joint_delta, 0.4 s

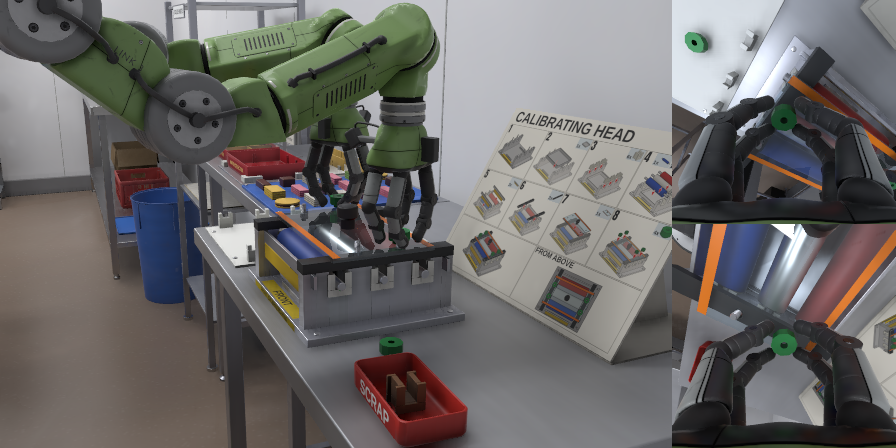R joints -9 3 35 72 124 144 103, 517 -125 117, 0 0 -100, 87 50 0, 20, tips 19 -18 147, 18 18 146, -18 18 147, -18 -19 147. L joints -13 -7 66 41 136 125 -87, 519 95 117, 0 0 -100, 55 -83 0, 21, tips 18 18 147, 18 -19 147, -18 -19 146, -18 18 147. Torso joints 848. Base. Camera 98 -925 381, 36 89 -27, 93 -38 0

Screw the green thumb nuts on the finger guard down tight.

R500465580436526464001501t500500500i500500500m500501500r500501500 L501526422580472548995499t500501500i500500500m500500500r500501501 B500500500
